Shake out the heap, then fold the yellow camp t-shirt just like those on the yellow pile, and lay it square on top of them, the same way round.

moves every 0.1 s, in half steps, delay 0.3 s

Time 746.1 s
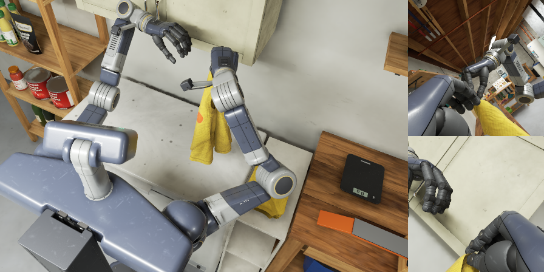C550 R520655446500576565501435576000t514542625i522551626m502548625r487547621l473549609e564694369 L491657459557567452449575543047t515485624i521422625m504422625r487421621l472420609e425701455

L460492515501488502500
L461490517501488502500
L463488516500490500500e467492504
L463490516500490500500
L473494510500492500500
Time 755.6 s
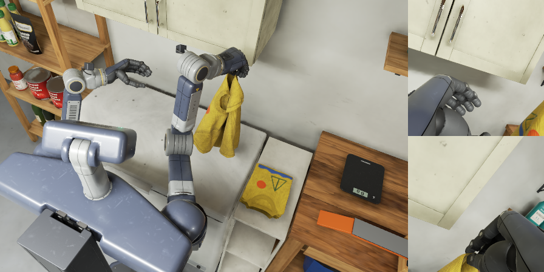C550 R537666453535588533566452557000t514542625i522552626m502548625r487547621l473549609e493708411 L461692470591537483471528409041t515481624i521425625m504425625r487424621l472422609e383755440

R510506501497514502500 L509538485479486501500
R510504501498510501500 L508528486484490501500
R507502500498508501500 L507520489488494500500
hold
hold
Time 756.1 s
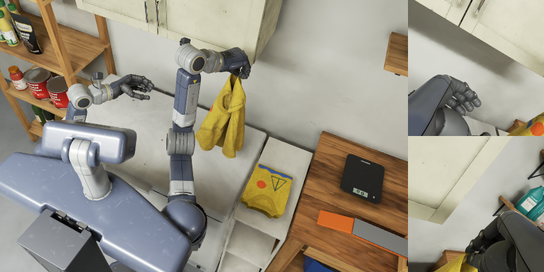C550 R540668455538590524576455547000t515542625i522552626m502548625r487547621l473549609e494708411 L463705466593534489487506401041t515481624i521425625m504425625r487424621l472422609e383762434

hold
L501500497
R501498494
R503498493
hold
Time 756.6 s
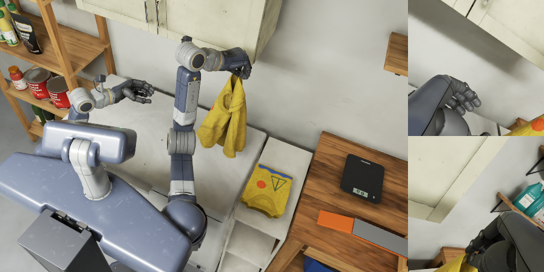C550 R541668455538590522578456545000t515542625i522552626m502547625r487547621l473549609e495707411 L464707465594534490489501401041t515481624i521425625m504425625r487424621l472422609e384763433

R502500496
hold
hold
hold
hold
